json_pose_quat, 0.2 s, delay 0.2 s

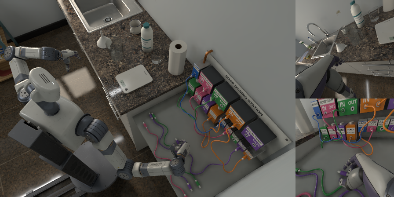R 298 -598 43, 37 57 -73, 84 -55 0, 17, tips 15 25 124, 15 70 126, 6 43 74, -10 40 66, -21 39 59. L 402 199 272, 0 0 -100, -100 0 0, 96, tips 15 12 123, 21 -106 124, 4 -106 125, -13 -107 122, -28 -104 102. Base. Camera -152 -688 1375, 42 26 -87, 47 -88 -4
{"right": {"position": [0.298, -0.598, 0.043], "rotation": [0.176, -0.818, -0.442, -0.324], "gripper": 0.017, "thumb": [0.015, 0.025, 0.124], "index": [0.015, 0.070, 0.126], "middle": [0.006, 0.043, 0.074], "ring": [-0.010, 0.040, 0.066], "little": [-0.021, 0.039, 0.059]}, "left": {"position": [0.402, 0.199, 0.272], "rotation": [0.000, 0.708, -0.707, 0.000], "gripper": 0.096, "thumb": [0.015, 0.012, 0.123], "index": [0.021, -0.106, 0.124], "middle": [0.004, -0.106, 0.125], "ring": [-0.013, -0.107, 0.122], "little": [-0.028, -0.104, 0.102]}, "base": [0.000, 0.000, 0.000]}

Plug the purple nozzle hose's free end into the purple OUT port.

{"right": {"position": [0.307, -0.603, 0.026], "rotation": [0.169, -0.825, -0.424, -0.333], "index": [0.016, 0.070, 0.126]}, "left": {"position": [0.402, 0.198, 0.272]}}
